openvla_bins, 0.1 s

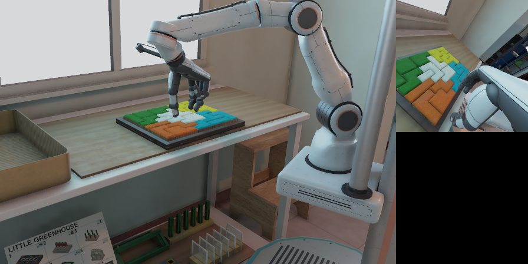R -44 -81 1372, -4 93 37, 62 -27 74, 71, tips 21 20 176, 34 113 178, 9 112 178, -14 57 93, -30 56 85. Base. Camera 570, 4 -93 -37

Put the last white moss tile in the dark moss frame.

130 128 121 128 127 127 133 128 128 128 128 128 128 128 128 128 128 128 128 128 128 128 128 128 128
